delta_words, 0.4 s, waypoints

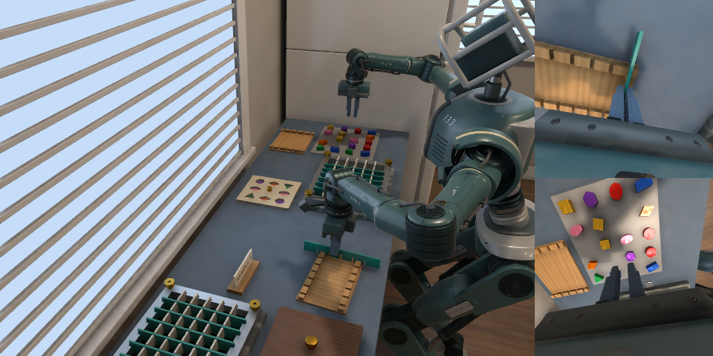R 311 659 1594, 0 100 0, 95 0 -32, 14. L 168 768 928, 0 100 0, 39 0 92, 3. Base. Camera 799, -1 51 86, 100 1 0

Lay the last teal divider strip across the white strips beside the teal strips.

R right 0 L right 1 up 25 away 1 close 3 B500500500
